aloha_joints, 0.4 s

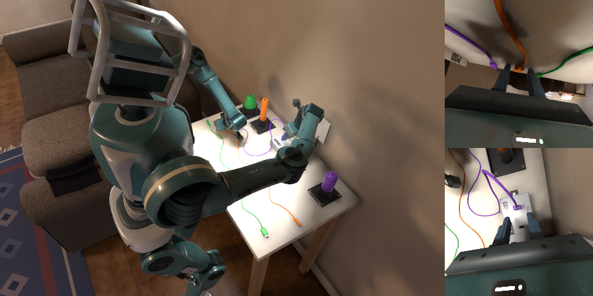R joints 77 2 -90 41 -78 65 -57, 592 38 94, 0 42 -91, 100 1 1, 34. L joints 81 28 -129 91 -117 96 -14, 416 322 15, 0 77 -64, -100 0 0, 34. Torso joints 435. Base. Camera -36 -588 995, 30 59 -75, 88 -47 -2
[1.416, 0.492, -2.254, 1.594, -2.038, 1.671, -0.248, 0.31, 1.340, 0.043, -1.572, 0.723, -1.354, 1.129, -1.003, 0.31, 0.435, 0.000, 0.000, 0.000]

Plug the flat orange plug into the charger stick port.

[1.415, 0.492, -2.256, 1.592, -2.039, 1.667, -0.248, 0.00, 1.339, 0.040, -1.571, 0.718, -1.352, 1.131, -1.008, 0.31, 0.435, 0.000, 0.000, 0.000]
